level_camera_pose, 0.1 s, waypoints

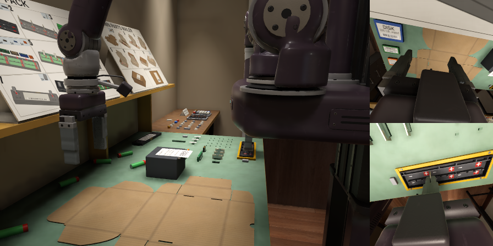R 274 346 1179, 1 100 1, 24 -1 97, 1. L -207 185 585, 0 100 0, 25 0 97, 94. Base. Camera 384, 0 21 98, 100 -1 0
R568586545501600501524499597001 L448546396500600500525500597094 B500500500

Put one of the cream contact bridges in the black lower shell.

R569587545501600502523498597000
